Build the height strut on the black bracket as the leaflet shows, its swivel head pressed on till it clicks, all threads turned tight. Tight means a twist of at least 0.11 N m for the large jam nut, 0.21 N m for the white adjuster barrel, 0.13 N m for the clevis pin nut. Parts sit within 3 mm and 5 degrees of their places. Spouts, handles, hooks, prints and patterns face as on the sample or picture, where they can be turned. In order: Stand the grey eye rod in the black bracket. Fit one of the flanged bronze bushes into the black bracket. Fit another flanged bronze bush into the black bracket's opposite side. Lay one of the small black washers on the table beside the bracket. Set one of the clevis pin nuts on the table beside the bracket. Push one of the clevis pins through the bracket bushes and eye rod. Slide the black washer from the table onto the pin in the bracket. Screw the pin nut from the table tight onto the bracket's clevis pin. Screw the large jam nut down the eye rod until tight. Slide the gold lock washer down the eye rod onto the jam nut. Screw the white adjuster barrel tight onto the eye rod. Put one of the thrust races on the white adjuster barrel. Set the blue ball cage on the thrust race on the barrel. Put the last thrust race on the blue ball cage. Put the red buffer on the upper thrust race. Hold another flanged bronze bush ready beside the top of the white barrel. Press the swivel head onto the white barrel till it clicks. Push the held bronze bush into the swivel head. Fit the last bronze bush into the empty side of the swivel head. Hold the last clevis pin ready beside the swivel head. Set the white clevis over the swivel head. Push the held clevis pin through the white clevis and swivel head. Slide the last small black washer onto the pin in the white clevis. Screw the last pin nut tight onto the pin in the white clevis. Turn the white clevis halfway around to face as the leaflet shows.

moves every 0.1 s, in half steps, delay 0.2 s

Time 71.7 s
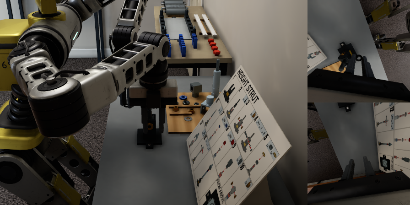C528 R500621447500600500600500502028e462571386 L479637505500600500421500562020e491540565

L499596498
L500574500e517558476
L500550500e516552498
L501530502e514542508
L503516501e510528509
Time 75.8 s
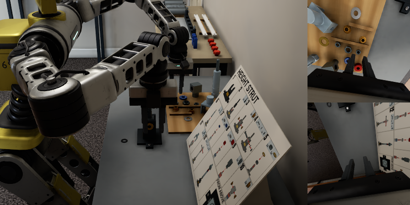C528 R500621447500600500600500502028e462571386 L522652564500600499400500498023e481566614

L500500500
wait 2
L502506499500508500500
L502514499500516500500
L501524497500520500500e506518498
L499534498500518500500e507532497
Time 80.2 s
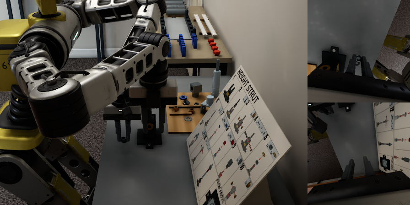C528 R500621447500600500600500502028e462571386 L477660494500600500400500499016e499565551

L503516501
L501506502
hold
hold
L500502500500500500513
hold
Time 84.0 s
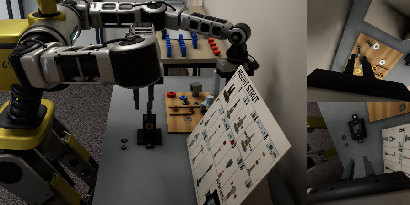C528 R494626486500600500600500502028e492563415 L567641531500600500402500478022e502578560

hold
hold
hold
L500504500500498500500
L500512500500496500500
L500524500500494500500
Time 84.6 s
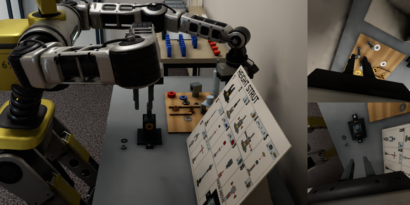C528 R494626486500600500600500502028e492563415 L567643531500600500402500478022e502579560

L500532500500492500500
L498536501
L497536499
L500528500
L500516500
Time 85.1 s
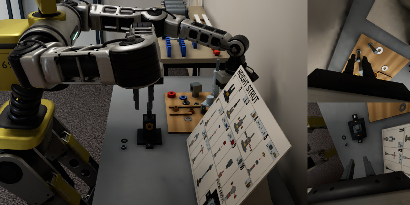C528 R494626486500600500600500502028e492563415 L567651531500600500404500473022e501583558

L500506500
hold
hold
L500500500500500500478
hold
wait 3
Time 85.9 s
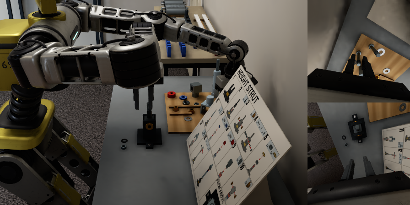C528 R494626486500600500600500502028e492563415 L567654531500600500404500473022e501586557

hold
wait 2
L500488500
L500472500
L500444500
L496424500
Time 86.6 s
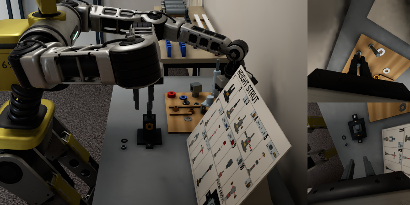C528 R494626486500600500600500502028e492563415 L567653531500600500404500473009e501585558

L478416500498498501500
L460418501e497426563
L441428503500498500500e489426571
L422446502501496502500
L406460502
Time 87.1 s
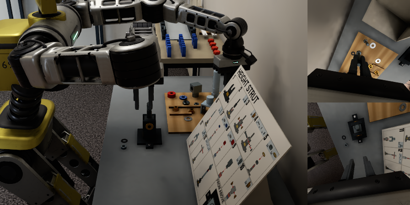C528 R494626486500600500600500502028e492563415 L563633531500600500404500473009e501570568

L389472502501496502500
L377486503501494502500
L373498504
L375510503499496503500
L377528503499494503500e476484537
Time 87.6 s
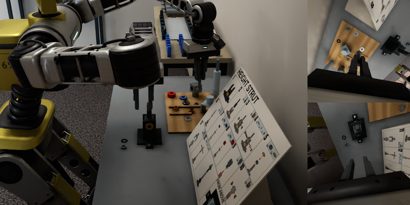C528 R494626486500600500600500502028e492563415 L539623531500600500405501470009e494556589

L383548502501494502500
L402572501
L421592500500498500500
L442592501498498501500
L460580501
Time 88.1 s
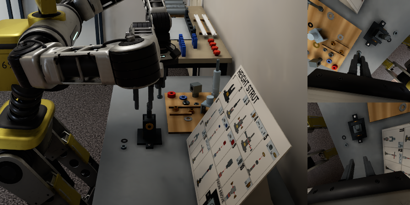C528 R493626486500600500600500502028e492563415 L504633532500600500406500465009e489554598

L478564500
L493548498
L500532500
L500518500
hold
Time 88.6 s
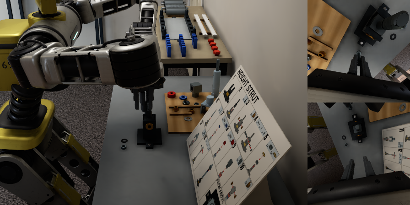C528 R494626486500600500600500502028e492563415 L494654532500600500407500464009e493565596

hold
L500502500500500500513
hold
hold
hold
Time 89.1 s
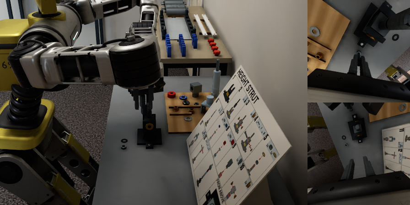C528 R494626486500600500600500502028e492563415 L494656532500600500407500464009e494566595

hold
hold
L501490502e497486499
L500476500
L500462500
L501454502
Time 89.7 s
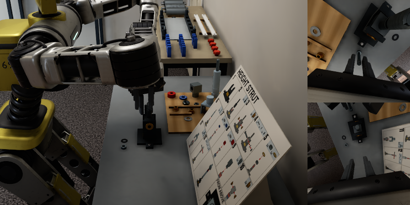C528 R494626486500600500600500502028e492563415 L494654532500600500407500464022e493565595

L500456506496502500500
R501500502 L498462516487504501515
R500500511500498500500 L496462534472510500500
R500500523500494500494 L494458552461514498500
R500500539500492500500 L493456560454516496500e367524633
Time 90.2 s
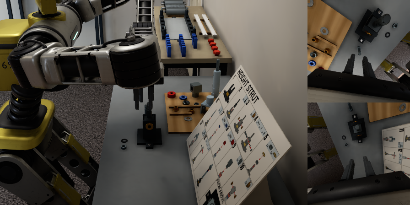C528 R494626487500600500600500502028e492563415 L494643534500600492406497467037e488560602

R500500549500490500500 L493458560453516495500
R501500559500488500500 L494458562452516493500
R502500578500482500500 L492456569447518490500
R502502594500478500500e528496596 L492454574444518489500
R502510604500478500500e524500607 L492456569450514487500
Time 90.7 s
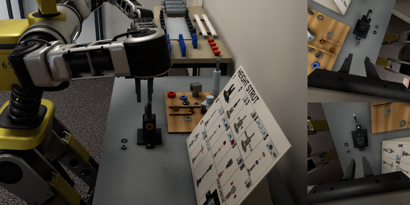C528 R494626500500600500599500512022e498563426 L492631551501586450402492484037e452570634

R502524606500478500500e518512607 L493460559456512487500
R500546590500480500500 L495472543469510491500
R501562568502484499500 L497484527480506493500
R502560544502490499500 L500492511490502497500
R502552527502494499500
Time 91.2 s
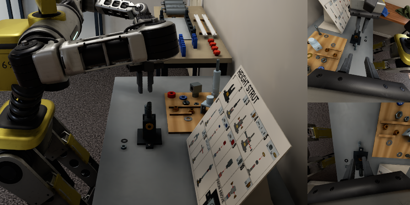C528 R494633527500600499595500532022e503565454 L490621567501560420400499497037e423582638

R501538513
R501526502
R500514500
hold
hold
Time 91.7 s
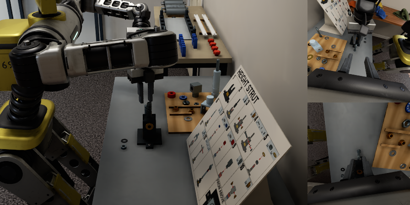C528 R494644532500600500594500535022e504573462 L490620568501557418400500498037e422583638

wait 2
R502506499500502500500
R502512499500506500500
R500524500500508500500
R500532500500508500500
R500536500500506500500
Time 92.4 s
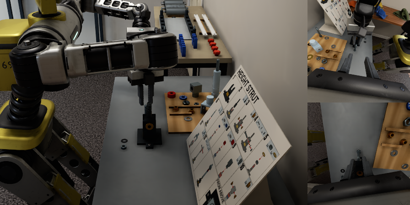C528 R494647532500600500595500532022e504574462 L490620568501557418400499498037e422583638

R500536500
R501526502
R500516500
R500508500
R500502500
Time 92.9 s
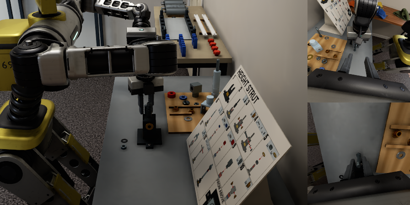C528 R494655532500600500596500529022e504579464 L490620568501557418400499498037e422583638

hold
R500500500500500500478
hold
hold
hold
hold
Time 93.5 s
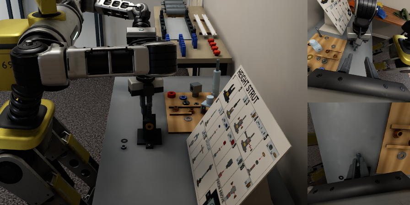C528 R494656532500600500596500529009e504579464 L490620568501557418400499498037e422583638

hold
R500488500
R500470500
R501446497 L502500489497500499500
R500422496 L507502474494500500493
R500398496503500501500 L515504449489500500500
R500384494504500500500 L521504426485500499500
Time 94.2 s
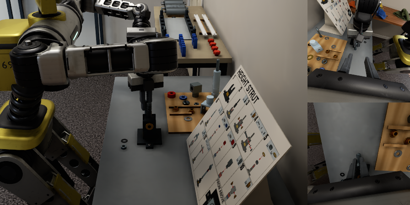C528 R494649532500600500596500529009e504576463 L490620567502557418400500498037e422583638

R502390478511502500500 L527506402480500499500
R504404460520504501500 L532508387476500499500
R508430433533506502500 L535506379474500499500
R509454411544508502500 L535506384476498499500
R510478404549508505500e443546314 L528506401480498499500
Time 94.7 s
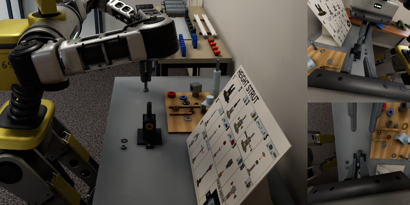C528 R495620527500600510596497528009e503563450 L496622545501543410400500499030e441577637

R511494406549508505500e416562322 L521504421483500500500
R511506418557510508500e390578337 L517502444487500499500
R514512430566510511500e368580362 L512502463491498499500
R515514451572510509500e369570400 L507502478496498500500
R519514482573508511500 L503498490
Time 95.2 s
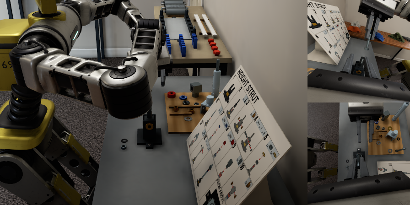C528 R497615502498584555598491517009e484576402 L503623520501526404400500499030e464583629

R521518505571508511500
R522522517568506510500
R519520523566506511500
R515516522555504509500
R510512520539502506500
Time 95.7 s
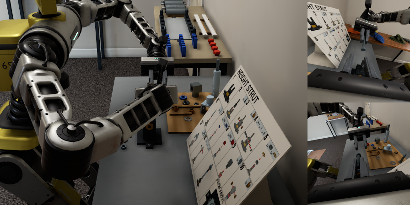C528 R502619498497531595600495504009e462596387 L504623517502524403400500498030e466584627

R503506518520500503500
R498502518507500502500
R499500513
hold
hold
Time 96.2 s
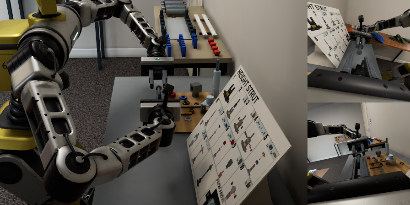C528 R505622503499500600600500501009e460612393 L504623517502524403400500498030e466584627

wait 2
L501500497
L500500496
L500500489499500503500
L501500485500500504500
L501500485
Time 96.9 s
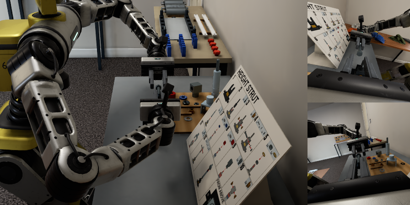C528 R505622504499500600600500501009e461612393 L505623517502524403400500498030e467585627

L501500485
L499500487
L500500494
hold
L500500500498500501470
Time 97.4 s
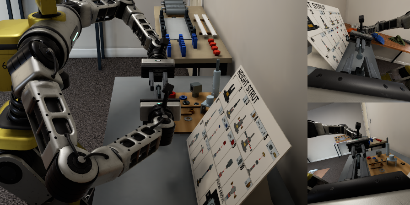C528 R505622504499500600600500501009e461612393 L505623513501524403400498498030e470585625

hold
hold
R498498501
hold
hold
R500500500500500500513 L502500499
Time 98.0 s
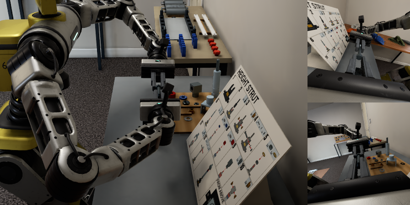C528 R505622504499500600600500501009e461612393 L504623513501523403400497498016e470586625

hold
hold
hold
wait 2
R500500489 L500500511
R500500478 L499500524
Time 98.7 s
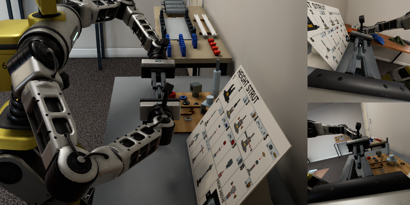C528 R505622504499500600600500501022e461612393 L505623513501524403400497498016e470586625

R500500468 L499500543
R499502460 L499502558e461484526
R498504462489500500500 L495520564
R494510468476500499506 L488544563
R489518466457498499500 L482574552502500499500
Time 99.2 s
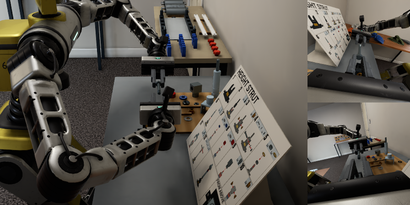C528 R505622497499500600600500501022e457609390 L504623522501524403400497498016e464584629

R483522457442498499500 L476592539501500497500
R481526450429500499500 L474592527
R480530443421500500500 L477580519501500497500
R481530439416500500500 L483558511
R482530436414500499500 L489538504
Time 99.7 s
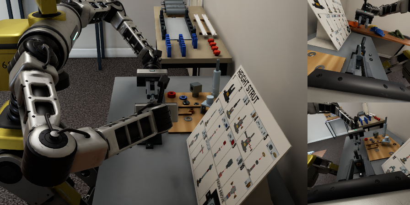C528 R501627486498544590600500502028e454592384 L499643535502524403400499498016e456591632

R482526436416500498500 L496520495
R483522438420502499500 L500506489e510504494
R485516446429502499500 L502500493e507498497
R487510456442500501500 Le504498499
R491506471462500502500
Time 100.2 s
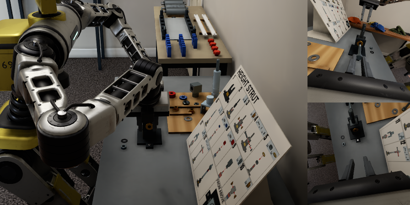C528 R496634469500595533600499502028e463586387 L497653535502524403400499498016e457596630

R494504483477500500500
R497502493
hold
hold
hold
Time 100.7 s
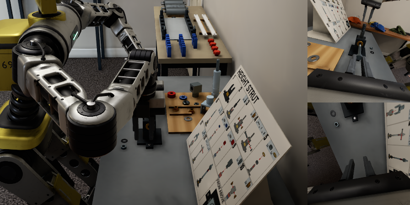C528 R494636461501600500600499501028e473585392 L497653535502525403400500498016e457595630

hold
L501500497497500499500
L502500493
L500500489
L500500489
L500500489
L500500489
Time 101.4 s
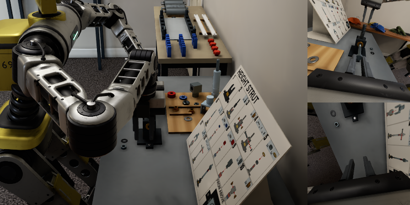C528 R494636461500600501600500501028e473585392 L497653534502523403400500498016e458596630

L500500489
L500500489
R500500500498500501500 L500500489
L500500489
L500500489
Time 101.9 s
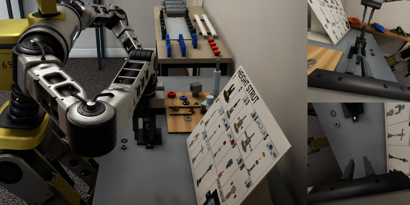C528 R494636461500600501600500501028e473585392 L497653530502523403400500498016e459597629

L500500489
L500500489
L500500489
L500500489
L500500489
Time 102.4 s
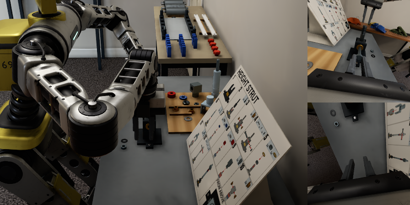C528 R494636461500600500600500501028e474585393 L497653527502523403400500498016e460598628

L499500492
L499500492
L500500489
L500500489
L500500489
